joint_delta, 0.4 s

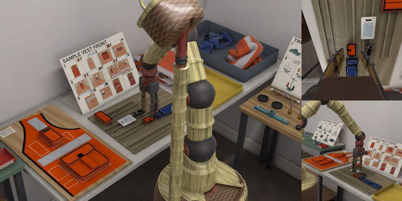R joints 19 8 26 104 0 42 -109, 503 -166 77, 0 -1 -100, 100 0 0, 56. Torso joints 117. Base. Camera -856 1086 1450, 60 -55 -58, -68 -74 1

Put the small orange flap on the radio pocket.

R499524523500500453501499 B500500500
